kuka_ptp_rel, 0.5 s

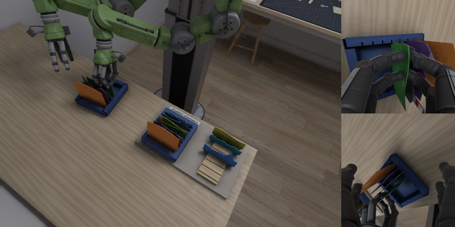R joints 24 -23 71 75 152 143 -118, 487 -258 979, 31 35 -89, -56 -68 -47, 126, tips 19 -74 147, 18 74 147, -18 74 147, -18 -74 147. L joints -53 -6 56 62 105 134 1, 433 -96 913, 36 19 -91, 92 7 38, 0, tips 18 18 146, 18 4 139, -18 4 140, -18 18 147. Torso joints 726. Base. Camera 811 417 1574, -50 -26 -82, -54 84 6

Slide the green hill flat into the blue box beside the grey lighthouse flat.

L: PTP_REL {A1 0.09, A2 0.04, A3 -0.35, A4 0.13, A5 0.27, A6 -0.34, A7 0.23}
L: SET_thumb({thumb_x 0.0, thumb_y 0.6, thumb_z 1.0})
L: SET_index({index_x 0.0, index_y 2.2, index_z -1.2})
L: SET_ring({ring_x 0.0, ring_y 1.6, ring_z 0.1})
